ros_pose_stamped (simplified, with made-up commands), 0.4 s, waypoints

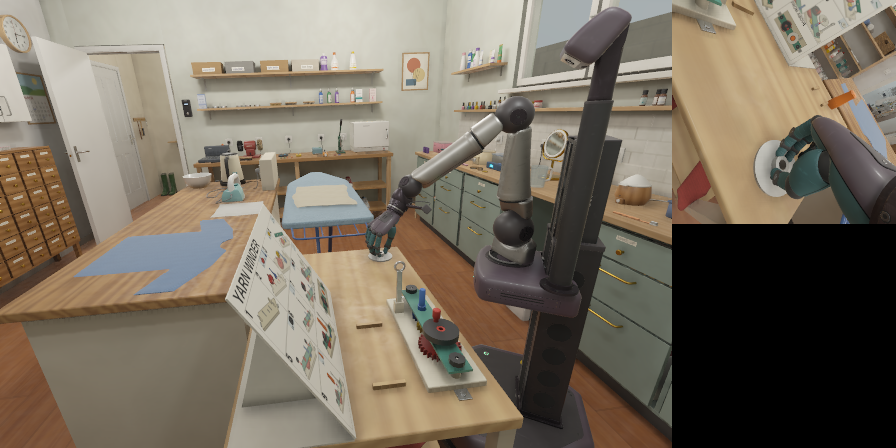R 443 173 20, 13 -6 -99, 46 89 0, 16, tips 16 31 124, 21 61 125, 3 63 126, -13 56 121, -28 58 109. Base. Camera 132 1104 469, 43 -84 -33, -90 -44 -4
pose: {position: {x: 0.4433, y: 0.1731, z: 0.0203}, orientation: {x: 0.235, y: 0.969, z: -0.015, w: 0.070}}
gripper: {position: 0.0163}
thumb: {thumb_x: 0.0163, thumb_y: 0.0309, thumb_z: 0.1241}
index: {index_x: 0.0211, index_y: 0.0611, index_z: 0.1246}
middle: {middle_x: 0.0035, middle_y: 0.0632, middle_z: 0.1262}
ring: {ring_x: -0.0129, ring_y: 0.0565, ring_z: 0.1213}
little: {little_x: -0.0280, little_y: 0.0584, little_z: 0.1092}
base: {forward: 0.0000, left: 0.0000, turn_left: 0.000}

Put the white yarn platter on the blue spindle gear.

pose: {position: {x: 0.4354, y: 0.1802, z: 0.0596}, orientation: {x: 0.233, y: 0.970, z: -0.013, w: 0.071}}
gripper: {position: 0.0015}
thumb: {thumb_x: 0.0153, thumb_y: 0.0442, thumb_z: 0.1201}
index: {index_x: 0.0209, index_y: 0.0562, index_z: 0.1228}
middle: {middle_x: 0.0040, middle_y: 0.0550, middle_z: 0.1231}
ring: {ring_x: -0.0129, ring_y: 0.0571, ring_z: 0.1213}
little: {little_x: -0.0278, little_y: 0.0591, little_z: 0.1092}
base: {forward: 0.0000, left: 0.0001, turn_left: 0.000}
